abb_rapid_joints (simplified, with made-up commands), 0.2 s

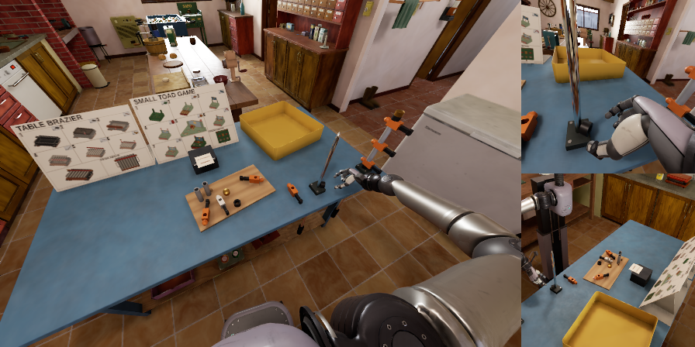R joints 93 92 60 83 -38 -22 -6, 484 -447 90, 28 57 -77, 88 -47 -2, 30, tips 13 10 104, 13 69 105, 6 37 62, -8 34 55. Torso joints 828. Base. Head -15 49. Camera 125 -23 658, 64 -17 -75, -26 -97 0
MoveAbsJ [93.3,91.5,60.5,83.3,-37.6,-22.3,-6.5], v10, fine, tool0;
g_MoveTo 30.3;
Set_thumb [13.1,9.7,104.5];
Set_index [12.8,68.5,105.4];
Set_middle [5.6,36.6,62.3];
Set_ring [-8.1,33.6,55.3];
Set_torso [827.8];
Set_base [0.0,0.0,0.0];
Set_head [-15.0,48.6];

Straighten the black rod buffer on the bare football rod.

MoveAbsJ [93.0,87.0,58.3,75.5,-18.9,-27.3,-23.8], v200, fine, tool0;
g_MoveTo 30.0;
Set_index [12.9,68.0,105.4];
Set_middle [5.7,36.6,62.4];
Set_ring [-8.2,33.6,55.4];
Set_base [0.0,-0.2,0.0];
